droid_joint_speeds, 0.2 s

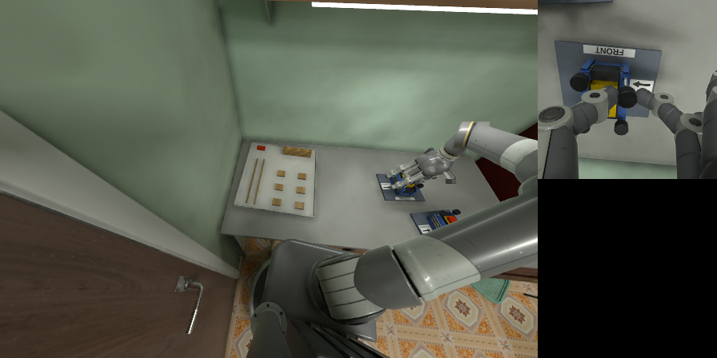R joints 63 54 45 81 -60 75 -136, 578 -365 136, -2 2 -100, -25 97 2, 17, tips 0 -22 175, 30 103 174, 0 19 177, -30 98 175. Torso joints 830. Base. Camera 7 173 835, 52 13 -85, 24 -97 0

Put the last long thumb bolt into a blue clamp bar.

[0.00, 0.04, 0.01, -0.01, -0.05, 0.00, -0.31, 0.98, 0.000, 0.000, 0.000, 0.000, 0.000, 0.000, 0.000, 0.000, 0.000, 0.000, 0.000, 0.000, 0.000, 0.000, 0.000, 0.00]
